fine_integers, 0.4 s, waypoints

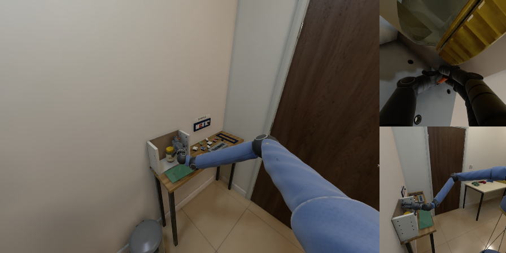R 1092 -185 162, 100 -5 -4, 6 60 79, 0, tips 0 -11 175, 15 0 173, -15 15 179. Base. Camera 147 -31 733, 87 -25 -42, -27 -96 0
109204,-18498,16225,7686,14589,6693,0,0,-1100,17516,1517,-19,17342,-1517,1540,17884,0,0,0

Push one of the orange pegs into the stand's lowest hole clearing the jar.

109273,-18721,16054,7685,14596,6687,0,0,622,16696,1517,-702,16971,-1517,-1145,16595,0,-2,-1
